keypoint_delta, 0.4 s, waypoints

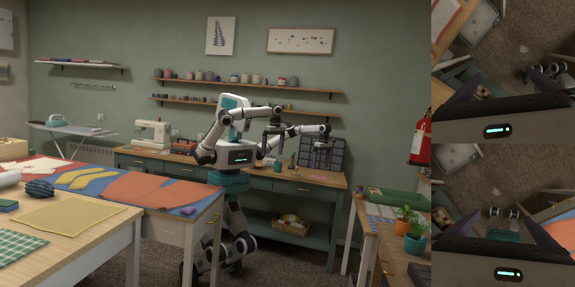R 365 346 1785, 0 100 0, -82 0 -57, 128. L 742 453 2002, 0 100 0, -82 0 -57, 128. Base. Camera 724, 1 17 98, 100 -8 0

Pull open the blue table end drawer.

R500500499 L500500498 B500500389
